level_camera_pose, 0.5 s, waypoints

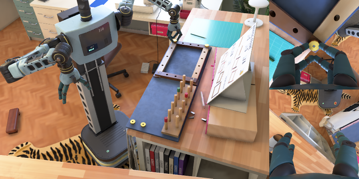R -349 831 888, 0 100 0, 79 0 62, 112, tips 19 -66 131, 19 66 131, -19 66 131, -19 -66 131. L 188 1082 1651, 0 100 0, -96 0 -27, 20, tips 20 18 130, 19 -19 130, -19 -5 127, -19 4 126. Base. Camera 2049, -6 69 73, 100 9 0
R413708472500600500579500562112t500500500i500500500m500500500r500500500 L547770663500600500404500473020t500500500i500500500m500500500r500500500 B500500500

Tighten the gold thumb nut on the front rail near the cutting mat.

L547770663500600499401500483005t499473487i502541473m500528480r500474480
